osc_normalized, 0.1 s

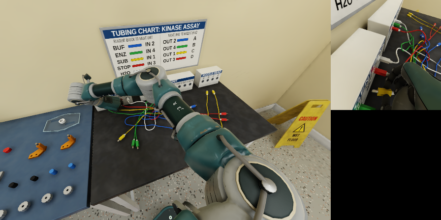R 675 -157 36, 39 -7 -92, -42 -90 -11, 1, tips 15 34 106, 20 56 108, 7 45 62, -10 43 55, -22 42 50. Base. Head -41 46. Camera 115 -55 528, 53 -45 -72, -65 -76 0

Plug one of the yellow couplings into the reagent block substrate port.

[0.006, -0.007, 0.002, 0.015, 0.033, -0.023, 1.00, 0.000, 0.000, 0.000, 0.000, 0.000, 0.000, 0.000, 0.000, 0.000, 0.000, 0.000, 0.000, 0.000, 0.000, 0.000, 0.000, 0.000, 0.000, 0.000, 0.000]
